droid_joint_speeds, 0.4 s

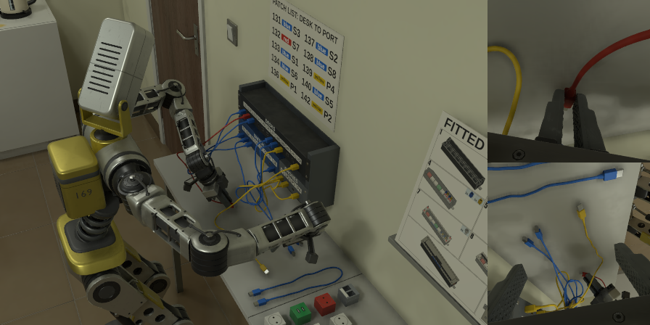R joints 100 80 -104 87 -56 83 95, 413 -389 185, 2 53 -85, -100 3 0, 100. L joints 86 19 -116 114 44 -66 74, 408 14 38, 45 -13 -88, 56 81 17, 12. Torso joints 376. Base. Camera -209 -1341 1245, 37 73 -57, 89 -45 0

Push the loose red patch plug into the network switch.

[0.00, 0.00, 0.00, 0.00, 0.00, 0.00, 0.00, 0.09, 0.01, 0.10, 0.24, 0.53, -0.19, -0.67, 0.98, 1.00, -0.001, 0.000, 0.000, 0.000]
